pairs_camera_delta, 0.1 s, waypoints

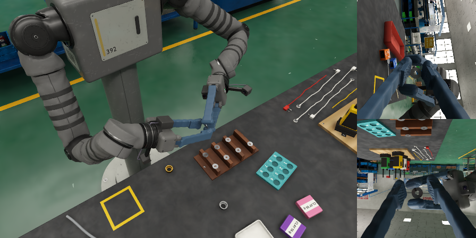R 67 28 726, 83 -7 55, -50 -52 69, 36. L 87 14 727, -26 75 -61, -26 -66 -70, 18. Camera 1600, 0 -66 -75

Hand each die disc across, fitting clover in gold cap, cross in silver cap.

R: position x=+2 y=-2 z=+1 rotation rx=+0.1 ry=+0.0 rz=-0.1 | L: position x=+0 y=+0 z=+0 rotation rx=+0.0 ry=+0.0 rz=+0.0 grip=-4
